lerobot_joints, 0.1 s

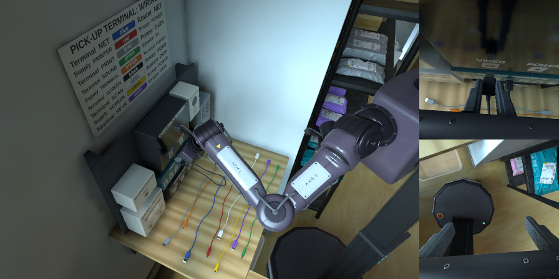R joints -5 14 -53 115 -7 -107 39, 262 -20 110, 2 -17 -99, 35 -92 16, 110. L joints -19 63 35 102 -71 -38 107, 463 581 288, 48 32 -82, 55 -83 0, 19. Torso joints 915. Base. Camera -181 835 1110, 59 -35 -73, -51 -86 0
{"right_j1.pos": -5.0, "right_j2.pos": 14.5, "right_j3.pos": -52.9, "right_j4.pos": 115.1, "right_j5.pos": -6.5, "right_j6.pos": -107.4, "right_j7.pos": 39.4, "right_grip.pos": 100, "left_j1.pos": -19.5, "left_j2.pos": 63.3, "left_j3.pos": 34.6, "left_j4.pos": 101.5, "left_j5.pos": -71.3, "left_j6.pos": -38.3, "left_j7.pos": 107.2, "left_grip.pos": 17, "t1.pos": 914.9, "forward.pos": 0.0, "left.pos": 0.0, "turn_left.pos": 0.0}

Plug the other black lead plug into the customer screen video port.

{"right_j1.pos": -5.0, "right_j2.pos": 14.5, "right_j3.pos": -52.9, "right_j4.pos": 115.1, "right_j5.pos": -6.5, "right_j6.pos": -107.4, "right_j7.pos": 39.4, "right_grip.pos": 100, "left_j1.pos": -18.0, "left_j2.pos": 64.5, "left_j3.pos": 32.8, "left_j4.pos": 99.8, "left_j5.pos": -70.3, "left_j6.pos": -37.7, "left_j7.pos": 106.8, "left_grip.pos": 0, "t1.pos": 914.8, "forward.pos": 0.2, "left.pos": 0.1, "turn_left.pos": 0.0}
